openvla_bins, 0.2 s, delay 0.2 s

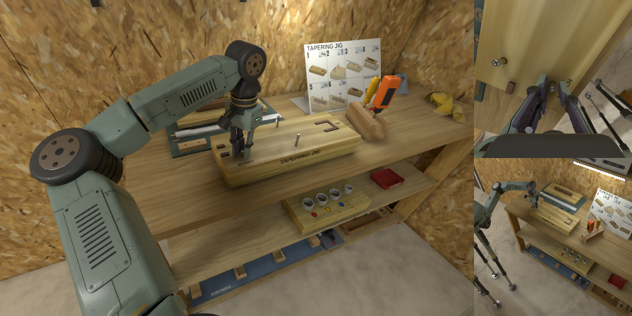R 16 -21 596, 0 75 66, 75 43 -50, 20. Base. Camera 476, 0 -75 -66

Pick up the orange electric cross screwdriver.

128 125 125 128 127 127 60 128 128 128
